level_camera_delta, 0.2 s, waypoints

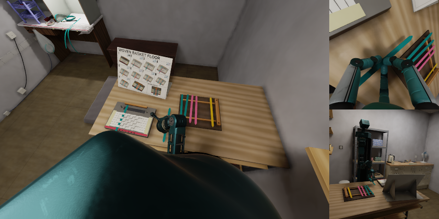R 15 705 335, 10 86 50, 93 -26 27, 8, tips 0 -15 152, 5 3 148, -13 8 152. Base. Head 44 58. Camera 766, 0 85 53, 100 0 0

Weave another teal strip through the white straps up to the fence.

R451500475501501500492t500505498i501500500m508496496 B500500500
